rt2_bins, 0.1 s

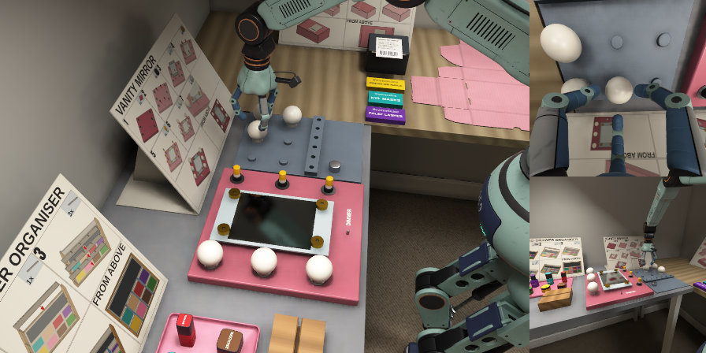R 593 -191 76, 0 -1 -100, 54 84 0, 56, tips 0 -36 147, 31 18 146, -31 18 146. Base. Camera 407 822 841, 12 -72 -68, -99 -17 1

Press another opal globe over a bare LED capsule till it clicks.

0 128 128 121 128 128 128 153 128 128 128 128 128 128 128 128 128 128 128 128
